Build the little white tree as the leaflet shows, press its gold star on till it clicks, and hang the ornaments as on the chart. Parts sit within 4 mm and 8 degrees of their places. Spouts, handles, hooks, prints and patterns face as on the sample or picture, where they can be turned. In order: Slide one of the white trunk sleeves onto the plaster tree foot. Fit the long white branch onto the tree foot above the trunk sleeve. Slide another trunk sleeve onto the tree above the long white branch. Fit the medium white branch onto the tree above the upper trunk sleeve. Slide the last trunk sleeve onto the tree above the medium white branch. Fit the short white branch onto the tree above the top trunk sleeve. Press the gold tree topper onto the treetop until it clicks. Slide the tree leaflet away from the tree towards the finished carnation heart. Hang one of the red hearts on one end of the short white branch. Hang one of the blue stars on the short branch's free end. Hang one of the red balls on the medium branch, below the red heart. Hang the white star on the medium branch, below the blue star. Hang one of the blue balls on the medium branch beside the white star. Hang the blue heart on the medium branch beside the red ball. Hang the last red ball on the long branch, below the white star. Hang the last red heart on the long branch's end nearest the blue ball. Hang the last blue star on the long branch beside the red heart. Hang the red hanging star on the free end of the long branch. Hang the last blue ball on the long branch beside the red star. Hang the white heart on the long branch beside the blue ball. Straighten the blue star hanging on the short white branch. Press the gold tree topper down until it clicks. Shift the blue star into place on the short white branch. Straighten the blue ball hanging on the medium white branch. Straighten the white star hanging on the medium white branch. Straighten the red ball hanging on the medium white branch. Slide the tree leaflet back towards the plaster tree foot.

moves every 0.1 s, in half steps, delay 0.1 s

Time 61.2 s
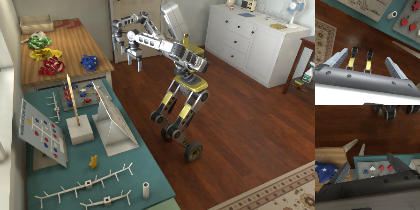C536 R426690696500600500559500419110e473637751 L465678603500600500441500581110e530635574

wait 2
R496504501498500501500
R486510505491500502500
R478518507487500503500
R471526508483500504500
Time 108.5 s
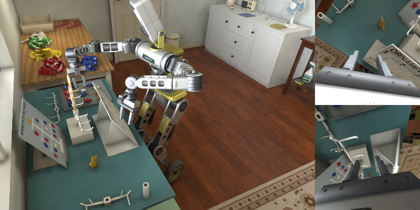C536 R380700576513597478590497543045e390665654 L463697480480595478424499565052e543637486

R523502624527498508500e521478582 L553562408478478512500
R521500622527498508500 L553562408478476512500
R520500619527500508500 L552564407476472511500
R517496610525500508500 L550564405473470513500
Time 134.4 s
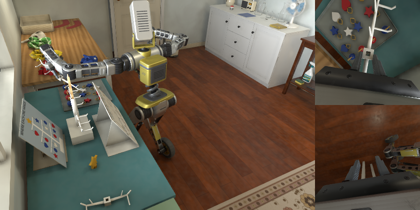C536 R494719754509600497543493410045e558679740 L326708628519598509460516410029e366673574

L530414595520446489500
L532414593517444486500
L534414592514444481500
L535414590513444479500
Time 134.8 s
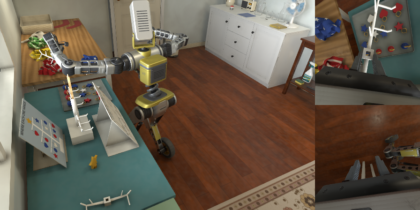C536 R494719754509600497543493410045e558679740 L333690648519593530500530405029e365668579

L536412588510442476500
L536412586506442473500
L537412585504442472500
L537410585503440470500
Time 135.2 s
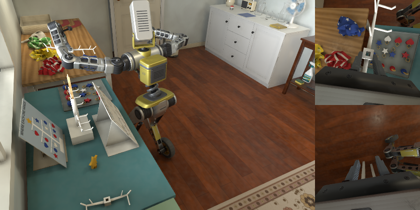C536 R494719754509600497543493410045e558679740 L341671667520588544544532416029e363662589

L537408583501440469500e510444557
L536408580498440466500e516440565
L533410575496440465500
L529418570495444467500
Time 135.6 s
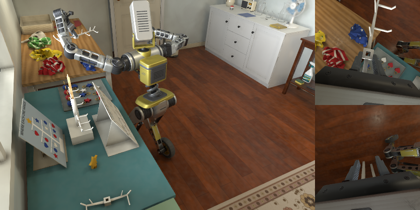C536 R494719754509600497543493410045e558679740 L349651684519583552582516445029e364651602

L522438551495458475500
L513460531496472484500
L506482514
L501494504501496498500
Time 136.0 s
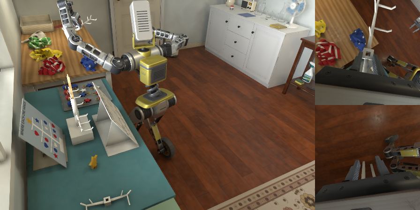C536 R494719754509600497543493410045e558679740 L353639694517582555595500469029e369641615

hold
hold
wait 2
B497500500
B491500498
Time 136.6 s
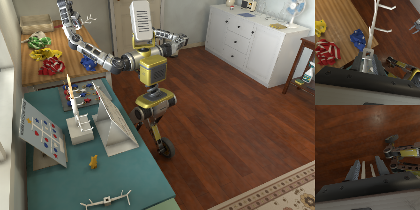C536 R494719754509600497543493410045e558679740 L353639694517582555595500470029e370641615

B482500496
B472500494
B463500493
B455500491
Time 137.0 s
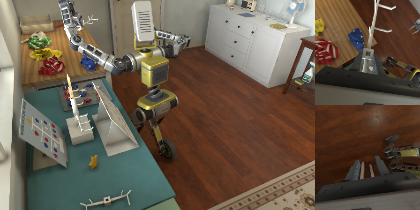C536 R500719749509599497542493409045e564679734 L358639690518582555595500469029e374641611

B447501489
B441501488
B437501487
B433501487
